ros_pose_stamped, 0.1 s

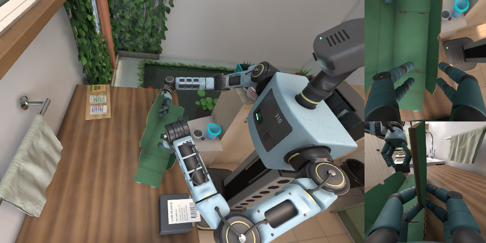R 518 -198 74, 21 97 -11, 98 -21 -1, 0, tips 19 -6 129, 19 6 130, -19 7 130, -19 -5 130. L 445 12 104, -5 -34 -94, -98 19 -2, 47, tips 18 33 131, 19 -30 131, -19 -30 131, -19 31 131. Base. Camera 521 400 743, -14 -63 -76, -98 1 18
right_pose: {position: {x: 0.5185, y: -0.1976, z: 0.0741}, orientation: {x: -0.583, y: -0.464, z: -0.517, w: 0.421}}
right_gripper: {position: 0.0000}
right_thumb: {thumb_x: 0.0187, thumb_y: -0.0057, thumb_z: 0.1293}
right_index: {index_x: 0.0186, index_y: 0.0061, index_z: 0.1298}
right_middle: {middle_x: -0.0186, middle_y: 0.0067, middle_z: 0.1299}
right_ring: {ring_x: -0.0186, ring_y: -0.0054, ring_z: 0.1303}
left_pose: {position: {x: 0.4448, y: 0.0122, z: 0.1043}, orientation: {x: 0.625, y: -0.761, z: 0.117, w: 0.129}}
left_gripper: {position: 0.0467}
left_thumb: {thumb_x: 0.0181, thumb_y: 0.0331, thumb_z: 0.1310}
left_index: {index_x: 0.0186, index_y: -0.0298, index_z: 0.1306}
left_middle: {middle_x: -0.0186, middle_y: -0.0302, middle_z: 0.1309}
left_ring: {ring_x: -0.0186, ring_y: 0.0313, ring_z: 0.1308}
base: {forward: 0.0000, left: 0.0000, turn_left: 0.000}

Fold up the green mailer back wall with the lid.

right_pose: {position: {x: 0.5181, y: -0.1969, z: 0.0720}, orientation: {x: -0.586, y: -0.469, z: -0.512, w: 0.418}}
right_gripper: {position: 0.0002}
right_thumb: {thumb_x: 0.0187, thumb_y: 0.0203, thumb_z: 0.1123}
right_index: {index_x: 0.0186, index_y: -0.0340, index_z: 0.0938}
right_middle: {middle_x: -0.0186, middle_y: -0.0344, middle_z: 0.0912}
right_ring: {ring_x: -0.0186, ring_y: 0.0338, ring_z: 0.0950}
left_pose: {position: {x: 0.4844, y: 0.0711, z: 0.0891}, orientation: {x: 0.600, y: -0.729, z: 0.208, w: 0.254}}
left_gripper: {position: 0.0615}
left_thumb: {thumb_x: 0.0186, thumb_y: 0.0431, thumb_z: 0.1310}
left_index: {index_x: 0.0186, index_y: -0.0415, index_z: 0.1306}
left_middle: {middle_x: -0.0186, middle_y: -0.0420, middle_z: 0.1309}
left_ring: {ring_x: -0.0186, ring_y: 0.0416, ring_z: 0.1308}
base: {forward: -0.0001, left: 0.0001, turn_left: 0.000}
